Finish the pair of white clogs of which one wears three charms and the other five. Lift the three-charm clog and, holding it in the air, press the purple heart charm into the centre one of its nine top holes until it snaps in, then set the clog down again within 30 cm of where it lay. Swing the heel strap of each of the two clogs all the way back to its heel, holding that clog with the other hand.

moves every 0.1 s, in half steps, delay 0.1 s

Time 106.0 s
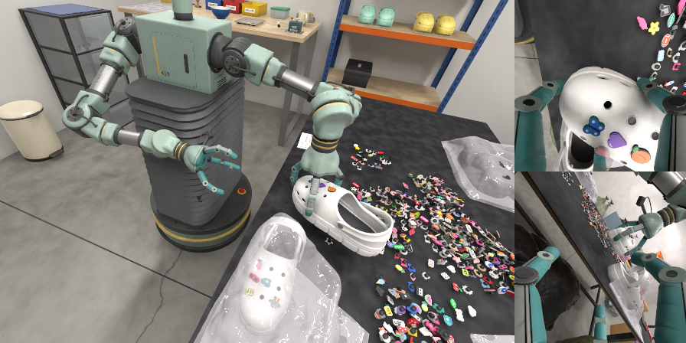C540 R487628403594514468479450416121t500426647i550529647m437537647e364612437 L547618371504600495598497519114t500566647i552469647m442466647e571581435

L552484446498550497500e487488467
L546486446498550497500e484488464
L541486445499548498500
L534488443497548500500
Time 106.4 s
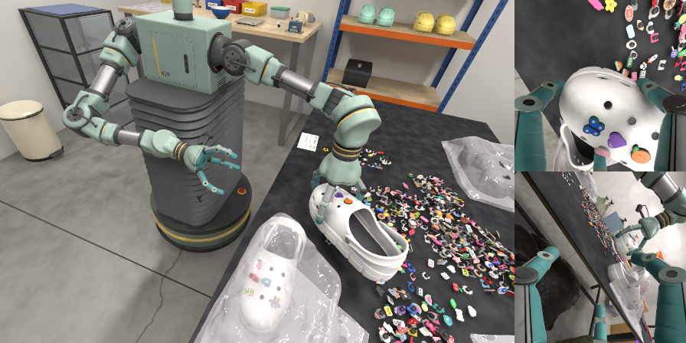C540 R487628403594514468479450416121t500426647i550529647m437537647e364612437 L556617362503600495600497491114t500566647i552469647m442466647e569579430

L524488440497548500500
L517490438497548500500t500466498m541529494e451520434
L509490437499550498500e445512427
L502490435498550497500e442504426
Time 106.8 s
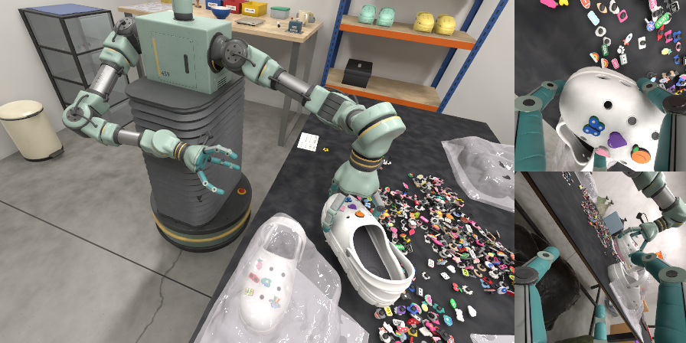C540 R487628403594514468479450416121t500426647i550529647m437537647e364612437 L562616352501600494593497464114t500566647i552469647m442466647e563581422

L496490434496550498500e436502423
L492490432496548498500e431494422
L491494431497548500500e421488422
L488504433497548500500
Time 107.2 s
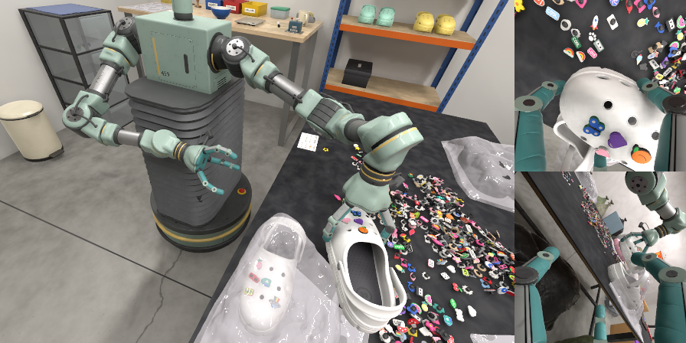C540 R487628403594514468479450416121t500426647i550529647m437537647e364612437 L563615341499600494580497440114t500567647i552469647m442466647e554581410

L485530443499540498500
L487554454498530497500
L489570470498518497500
L493570485
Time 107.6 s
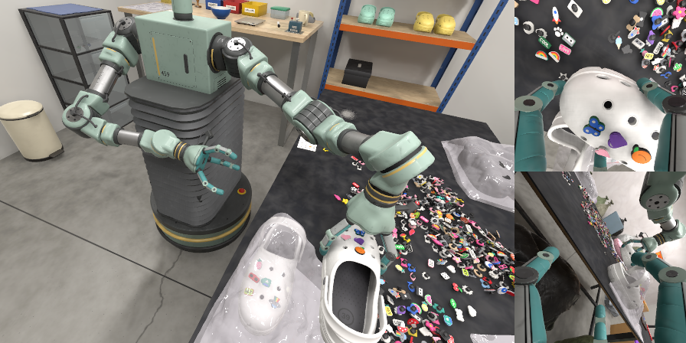C540 R487628403594514468479450416121t500426647i550529647m437537647e364612437 L561619330497600495564498423114t500567647i552469647m442466647e542578399

L495564494
L496552501
L497542502
L498534504i461524492
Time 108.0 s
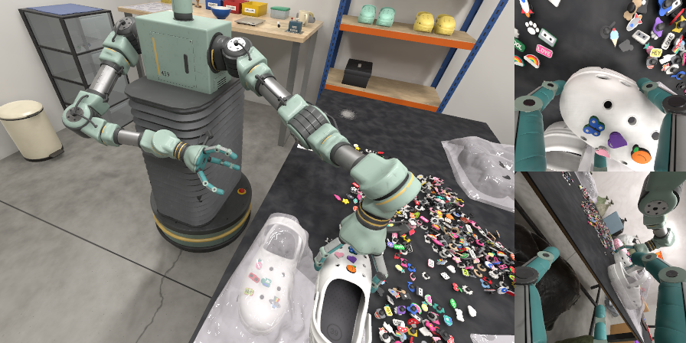C540 R487628403594514468479450416121t500426647i550529647m437537647e364612437 L561632328498600494561497420114t500567647i552469647m441466647e539583398

L498520504
Lt500462496i457526489m547527492
L497502505
L497500505500500500500
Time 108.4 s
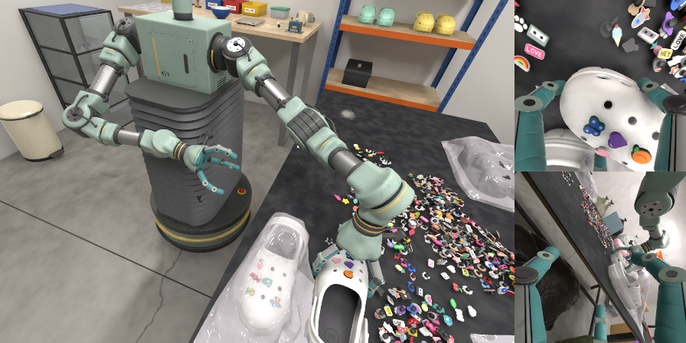C540 R487628403594514468479450416121t500426647i550529647m437537647e364612437 L561635328498600493561496421114t500567647i552469647m442466647e539584398

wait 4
L497502505t500480500i477513498m524515500
Lt500499500i500500501m500500501
Lt500501500i501499500m499499500
Lt500502500i502499500m498498500
Lt500503500i503498500m498499500
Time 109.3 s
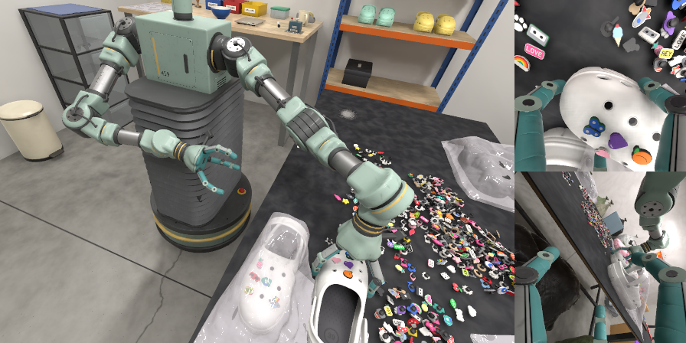C540 R487628403594514468479450416121t500426647i550529647m437537647e364612437 L561636328497600494561496421118t500569646i554468647m440465647e539584398

L498496504t500508500i509495500m493496500
Lt500509500i511494500m491495500
Lt500506500i509495499m494497499
Lt500501500i505498499m499500499
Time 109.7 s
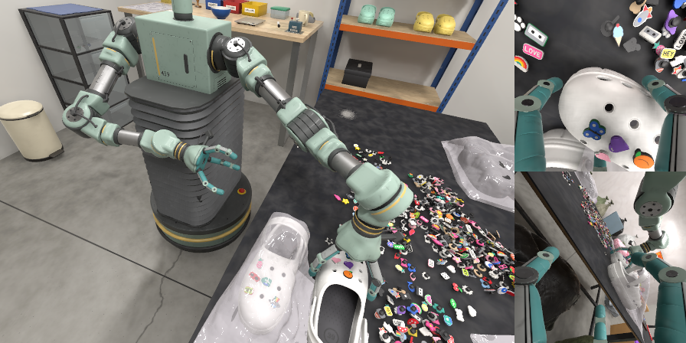C540 R487628403594514468479450416121t500426647i550529647m437537647e364612437 L561636328498600494561496421134t500576646i561464648m434461647e539584398

Lm502502500
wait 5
L497496505
L495494507
hold
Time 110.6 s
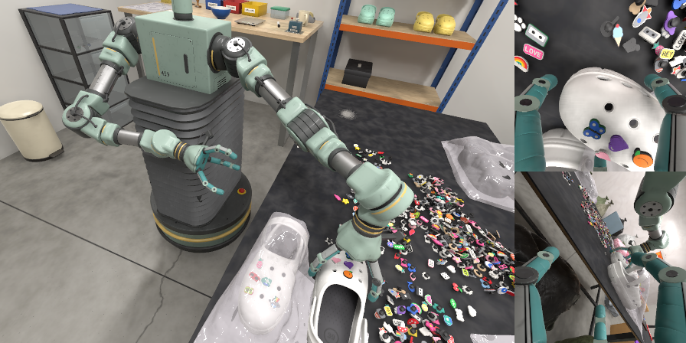C540 R487628403594514468479450416121t500426647i550529647m437537647e364612437 L561636328498600493561496421138t500577646i566462647m433461647e539584398

hold
hold
L499470506
L499440506
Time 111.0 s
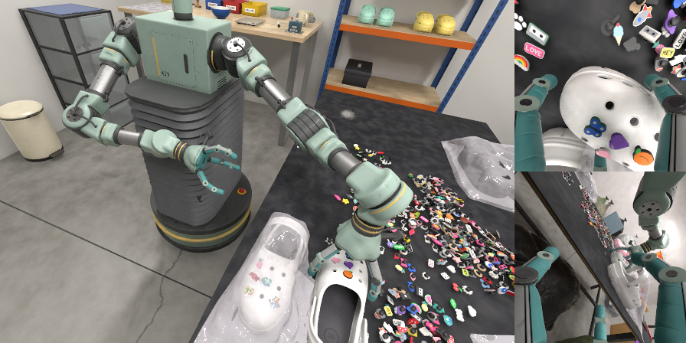C540 R487628403594514468479450416121t500426647i550529647m437537647e364612437 L560636328498600493561496421138t500577646i566462647m433461647e540584399

L500404510
L498388517500496503500
L495396529501482504500
L491416537500468510500
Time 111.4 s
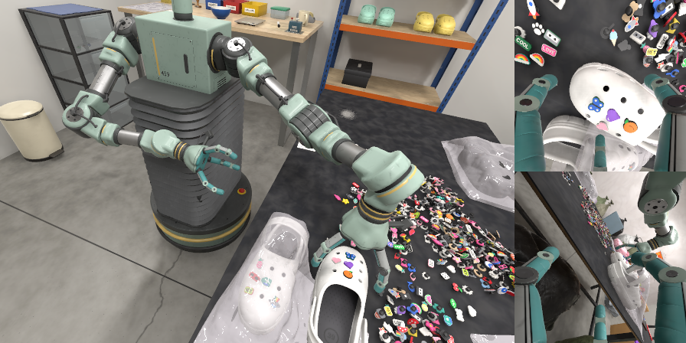C540 R487628403594514468479450416121t500426647i550529647m437537647e364612437 L561624329497600493561496421138t500577646i566462647m433461647e541580398

L487442541500460510500e543494532
L482464542500456513500e555494543
L481480543501454514500
L479486542502452516500
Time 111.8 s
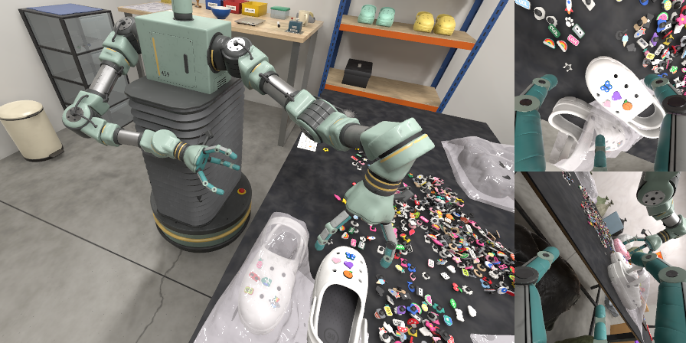C540 R487628403594514468479450416121t500426647i550529647m437537647e364612437 L559613334494599492575499434138t500577646i566462647m433461647e548578403

L480488539502452516500
L480488539501452514500
L481490540501452514500
L481490540501452514500
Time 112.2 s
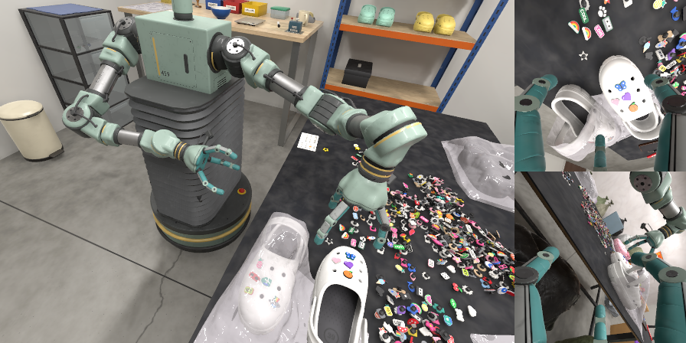C540 R487628403594514468479450416121t500426647i550529647m437537647e364612437 L556611340488599490590506457138t500577646i566462647m433461647e556577412

L481488538500454516500
L481488538498454514500
L480490536500454513500
L480494536501452514500
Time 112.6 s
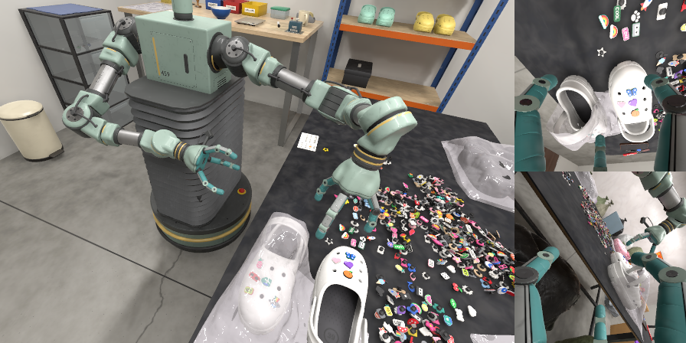C540 R487628403594514468479450416121t500426647i550529647m437537647e364612437 L553610346484598486598514483138t500577646i566462647m433461647e564574421

L478496533501452514500
L478498530501454514500
L477498529498454514500
L475502527498454514500
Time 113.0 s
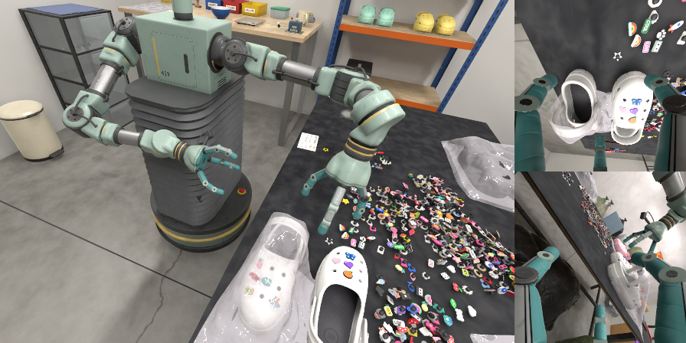C540 R487628403594514468479450416121t500426647i550529647m437537647e364612437 L549610351481596481597521510138t500577646i566462647m433461647e570563431

L474504525498452514500
L473508524500452516500
L473512521500454516500
L472514520500454513500
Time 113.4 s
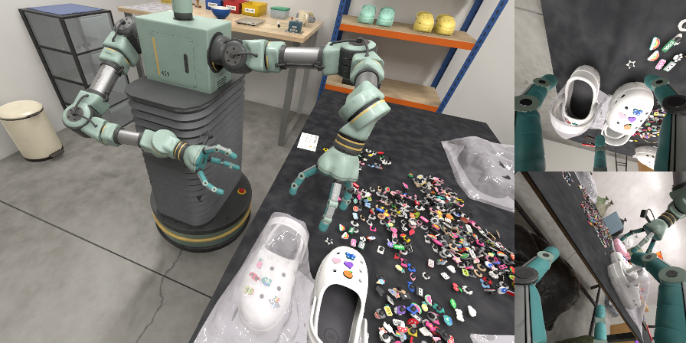C540 R487628403594514468479450416121t500426647i550529647m437537647e364612437 L545611354480595476589528535138t500577646i566462647m433461647e572547437

L472516517500454513500
L470518516500452513500
L468518515498452514500
L468518515498454514500
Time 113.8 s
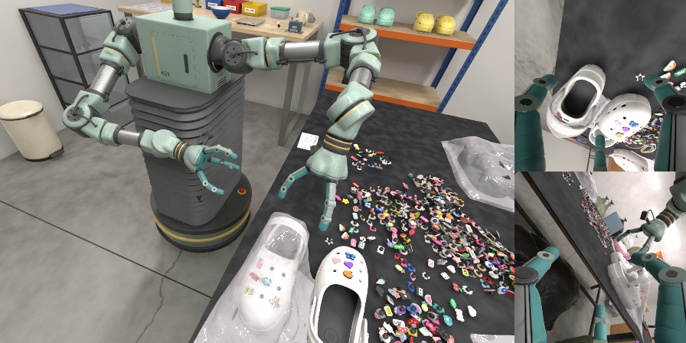C540 R487628403594514468479450416121t500426647i550529647m437537647e364612437 L540614356480593470574534557138t500577646i566462647m433461647e572541440

L470518514500454513500
L470520514501454514500
L469518512501452514500
L470518514500456513500
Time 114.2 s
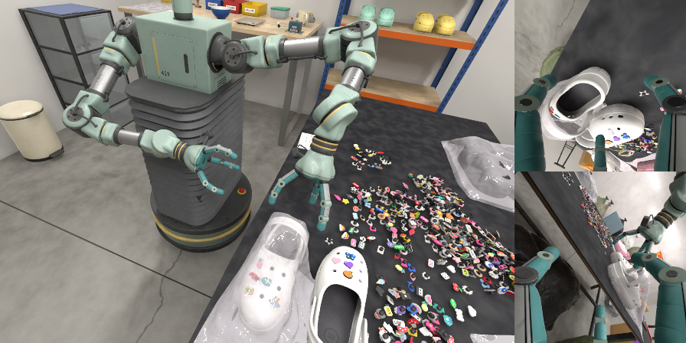C540 R487628403594514468479450416121t500426647i550529647m437537647e364612437 L536617358482592465554539575138t500577646i566462647m433461647e571538440

L477510510499468508500
L488504507
hold
hold
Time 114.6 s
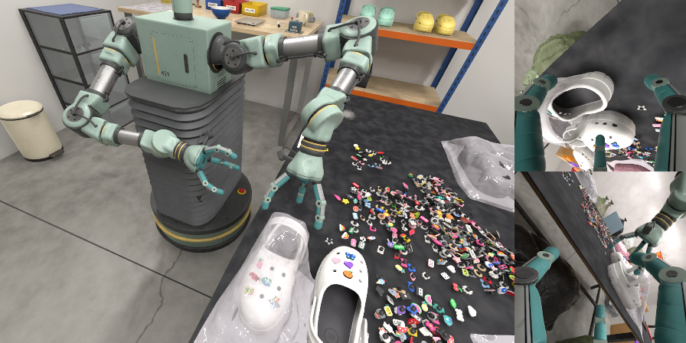C540 R487628403594514468479450416121t500426647i550529647m437537647e364612437 L532620359484591461535542584138t500577646i566462647m433461647e570536439

hold
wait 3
L500498500
hold
hold
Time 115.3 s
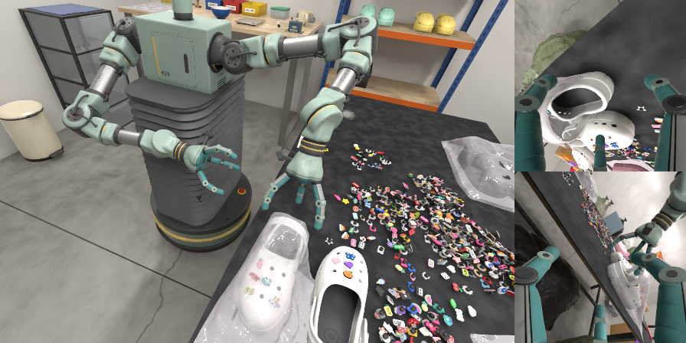C540 R487628403594514468479450416121t500426647i550529647m437537647e364612437 L532620359484591461535542584138t500577646i566462647m433461647e570536439

hold
Lt500494501i494503500m504503500
Lt500480504
Lt500472505i494503500m504503500
Lt500472504i495503500m504502500
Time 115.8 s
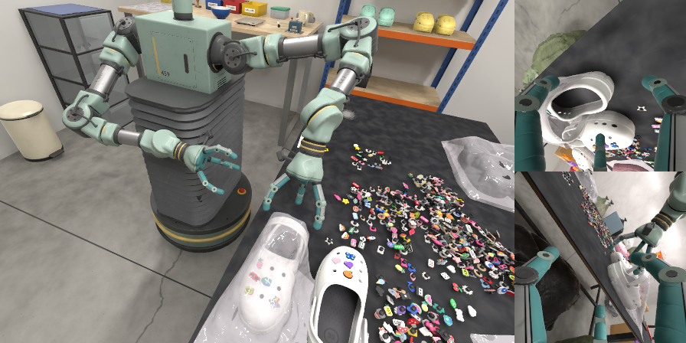C540 R487628403594514468479450416121t500426647i550529647m437537647e364612437 L532620359484591461535542584128t500571647i562464647m436463647e570536439

Lt500479501
Lt500487499
Lt500492498
Lt500494497
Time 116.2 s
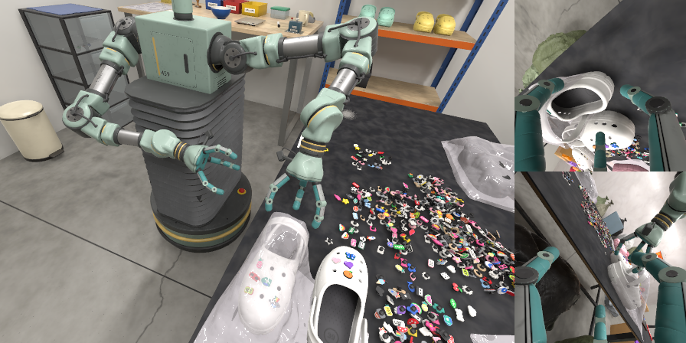C540 R487628403594514468479450416121t500426647i550529647m437537647e364612437 L532620359484591461535542584102t500541651i557467647m440465647e570536439

Lt500493497
hold
hold
L504512492511510494500t500499499
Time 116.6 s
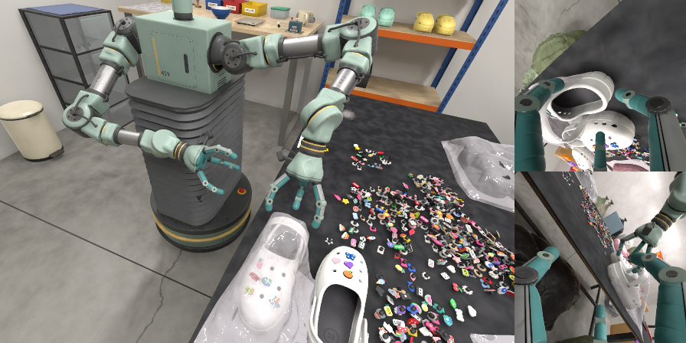C540 R487628403594514468479450416121t500426647i550529647m437537647e364612437 L532620359484591461535542584096t500533647i557467647m440465647e570536439

L508528484520520490500e504576463
L507544479526524487500
L505550481523522490500e507662461
Re502498499 L503550485515514493500e503676475
